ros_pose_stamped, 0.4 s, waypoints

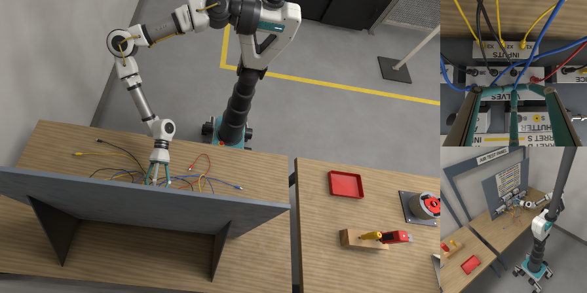R 678 -347 965, 96 4 -28, 11 87 48, 2, tips 0 -7 199, 7 5 198, -6 4 196. Base. Camera 907 -192 1964, -45 7 -89, -10 99 13
pose: {position: {x: 0.6776, y: -0.3471, z: 0.9648}, orientation: {x: 0.191, y: 0.778, z: 0.167, w: 0.575}}
gripper: {position: 0.0023}
thumb: {thumb_x: 0.0000, thumb_y: -0.0069, thumb_z: 0.1985}
index: {index_x: 0.0073, index_y: 0.0048, index_z: 0.1979}
middle: {middle_x: -0.0055, middle_y: 0.0044, middle_z: 0.1961}
base: {forward: 0.0000, left: 0.0000, turn_left: 0.000}

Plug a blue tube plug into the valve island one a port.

pose: {position: {x: 0.6754, y: -0.3476, z: 0.9638}, orientation: {x: 0.191, y: 0.777, z: 0.167, w: 0.575}}
gripper: {position: 0.0000}
thumb: {thumb_x: 0.0000, thumb_y: -0.0041, thumb_z: 0.1966}
index: {index_x: 0.0008, index_y: 0.0004, index_z: 0.1945}
middle: {middle_x: -0.0020, middle_y: 0.0008, middle_z: 0.1946}
base: {forward: 0.0000, left: 0.0000, turn_left: -0.001}
